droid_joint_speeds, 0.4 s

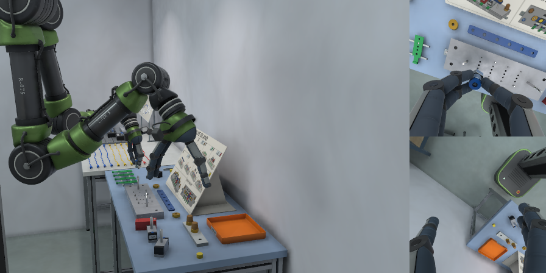R joints 19 -6 136 -17 -94 -160, 401 -361 1147, 0 0 -100, -71 71 0, 126, tips 0 -75 146, 12 74 147, -12 74 147. L joints 46 6 92 38 -109 66, 419 469 968, 11 7 -99, 26 -97 -4, 10, tips 0 13 144, 12 -15 146, -12 -14 146. Torso joints 812. Base. Camera 175 -1329 1453, 28 94 -21, 96 -29 0

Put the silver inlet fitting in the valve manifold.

[0.00, 0.00, 0.00, 0.00, 0.00, 0.00, 0.00, 0.000, 0.000, 0.000, 0.000, 0.000, 0.000, 0.000, 0.000, 0.000, 0.23, 0.43, -0.99, -0.27, 0.12, -0.61, 1.00, 0.000, 0.000, 0.000, 0.000, 0.000, 0.000, 0.000, 0.000, 0.000, 0.000, 0.000, 0.000, 0.000]
